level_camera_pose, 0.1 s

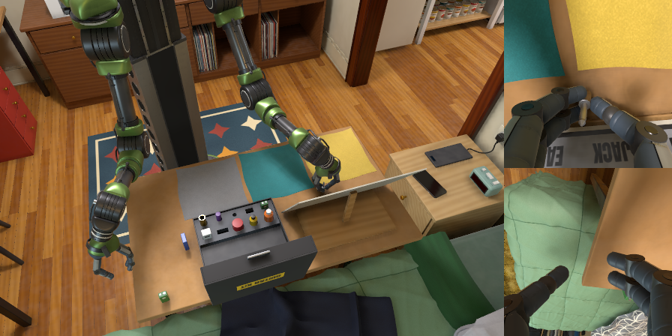R -462 1112 506, 17 95 -26, 83 0 56, 41, tips 0 -30 146, 12 29 147, -12 29 147. L 231 1168 853, 0 100 0, 100 0 9, 2, tips 0 10 145, 12 -10 147, -12 -8 147. Base. Camera 1198, -3 77 63, 100 4 0
R385778376517595474583500556041t500500500i500500500m500500500 L558792463500600500600500509002t500500500i500500500m500500500 B500500500

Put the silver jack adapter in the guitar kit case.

R385778376517595474583500556042 L558791463500600500600500509000t500496499i500503499m500502499
